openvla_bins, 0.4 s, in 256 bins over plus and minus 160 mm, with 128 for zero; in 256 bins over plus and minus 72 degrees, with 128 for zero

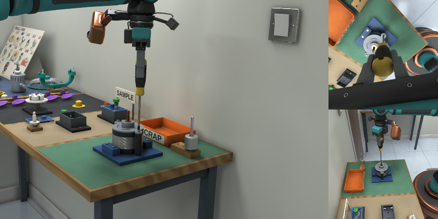R -65 -102 1140, -4 97 25, 6 25 -97, 31. Camera 442, 4 -97 -25

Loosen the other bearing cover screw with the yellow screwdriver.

128 125 127 126 163 137 52
